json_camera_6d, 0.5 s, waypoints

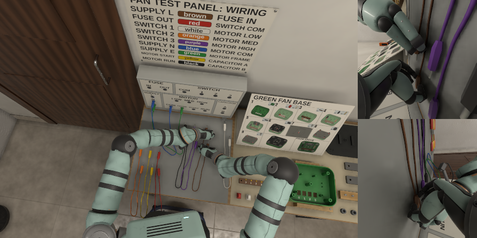R 142 137 1172, 16 -31 94, -97 -24 9, 10, tips 14 23 90, 14 56 92, 5 37 62. L 139 59 1202, 16 -31 94, -97 -24 9, 10, tips 14 -23 90, 14 -56 91, 5 -36 62. Base. Camera 1146, 0 -36 -93
{"right": {"position": [0.142, 0.137, 1.172], "rotation": [-0.197, 0.919, 0.340, -0.967, -0.239, 0.088], "gripper": 0.010, "thumb": [0.014, 0.023, 0.090], "index": [0.014, 0.056, 0.092], "middle": [0.005, 0.037, 0.062]}, "left": {"position": [0.139, 0.059, 1.202], "rotation": [-0.195, 0.920, 0.340, -0.967, -0.237, 0.088], "gripper": 0.010, "thumb": [0.014, -0.023, 0.090], "index": [0.014, -0.056, 0.091], "middle": [0.005, -0.036, 0.062]}, "base": [0.000, 0.000, 0.000]}

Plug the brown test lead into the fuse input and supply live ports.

{"right": {"position": [0.142, 0.138, 1.174], "rotation": [-0.196, 0.920, 0.338, -0.967, -0.239, 0.089], "gripper": 0.003, "thumb": [0.015, 0.027, 0.090], "index": [0.015, 0.049, 0.092], "middle": [0.005, 0.037, 0.062]}, "left": {"position": [0.139, 0.061, 1.204], "rotation": [-0.197, 0.921, 0.337, -0.967, -0.238, 0.087], "gripper": 0.002, "thumb": [0.014, -0.028, 0.090], "index": [0.015, -0.049, 0.091], "middle": [0.006, -0.037, 0.063]}, "base": [0.000, 0.000, 0.000]}
